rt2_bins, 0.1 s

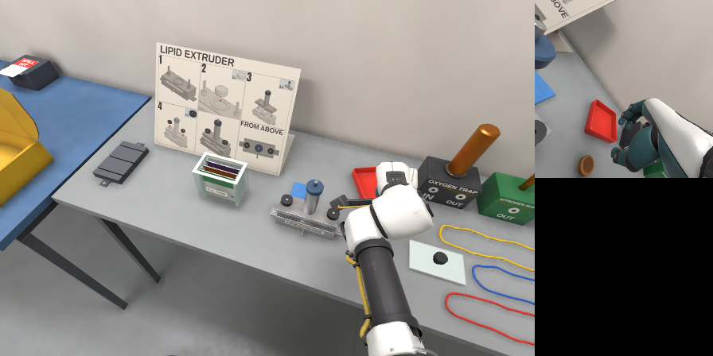R 443 -692 120, 20 -36 -91, 92 -26 30, 39, tips 15 20 124, 24 74 125, 7 74 125, -10 40 66, -21 39 60. Base. Camera 106 -359 637, 62 -10 -78, -13 -99 2

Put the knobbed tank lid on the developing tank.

0 115 116 122 122 138 121 152 128 128 128 128 128 128 128 128 128 128 128 128 128 128 128 128 128 128
